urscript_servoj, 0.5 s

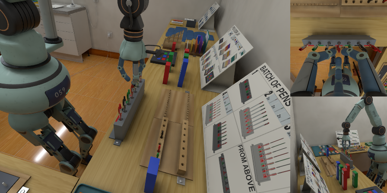R joints -2 17 119 0 37 122, 402 13 957, 0 0 -100, -51 -86 0, 17, tips 0 -17 146, 14 8 146, -15 8 146. Torso joints 287. Base. Camera 548 -459 1270, -15 77 -62, 97 24 6
servoj([-0.0305, 0.2907, 2.0783, -0.0023, 0.6490, 2.1349])
rq_move(224)
set_thumb([0.000, -0.017, 0.146])
set_index([0.014, 0.008, 0.146])
set_middle([-0.015, 0.008, 0.146])
set_torso([0.287])
set_base([0.000, 0.000, 0.0000])

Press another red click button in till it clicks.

servoj([-0.0291, 0.3158, 2.0860, -0.0021, 0.6161, 2.1334])
set_index([0.015, 0.009, 0.146])
set_middle([-0.015, 0.009, 0.146])
